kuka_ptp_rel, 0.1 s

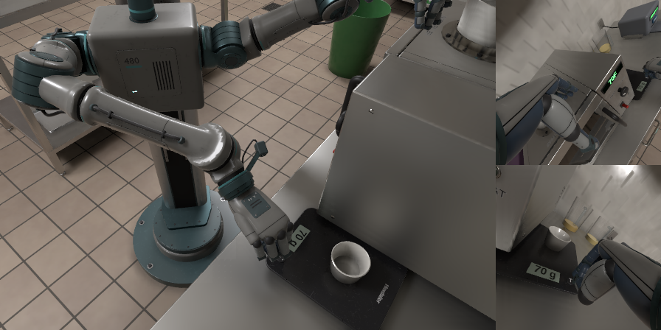R joints 112 -5 69 68 60 42 -124, 629 241 945, 25 24 -94, 83 44 34, 0, tips 22 45 80, 18 50 119, 6 36 87, -9 31 78, -19 32 71. L joints 162 65 76 77 24 152 140, 403 444 1275, 0 0 -100, -93 -36 0, 93, tips 15 10 122, 21 -103 119, 4 -105 123, -13 -106 119, -28 -102 98. Torso joints 691. Camera 915 125 1504, -66 11 -74, 15 99 2

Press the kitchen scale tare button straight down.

R: PTP_REL {A1 2.27, A2 1.23, A3 1.03, A4 1.48, A5 1.91, A6 1.51, A7 -1.73}
L: PTP_REL {A1 -0.05, A2 -0.03, A3 0.02, A4 -0.06, A5 0.02, A6 -0.04, A7 0.01}
